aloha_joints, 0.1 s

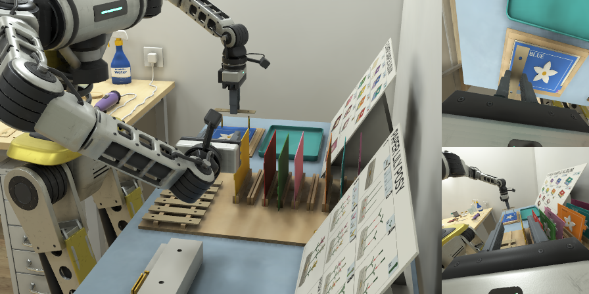R joints 78 47 -116 90 13 60 -130, 391 -63 184, -20 98 0, 98 19 0, 50. L joints 84 114 -115 127 -108 64 -152, 195 446 68, 0 0 -100, 20 -98 0, 21. Torso joints 459. Base. Camera 853 -1041 585, -40 84 -36, 91 42 -1
[1.467, 1.995, -2.015, 2.223, -1.886, 1.125, -2.645, 0.19, 1.364, 0.823, -2.028, 1.571, 0.225, 1.055, -2.274, 0.45, 0.459, 0.000, 0.000, 0.000]

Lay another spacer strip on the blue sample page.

[1.461, 1.984, -2.030, 2.209, -1.896, 1.105, -2.644, 0.00, 1.364, 0.823, -2.028, 1.571, 0.225, 1.055, -2.274, 0.45, 0.459, 0.000, 0.000, 0.000]
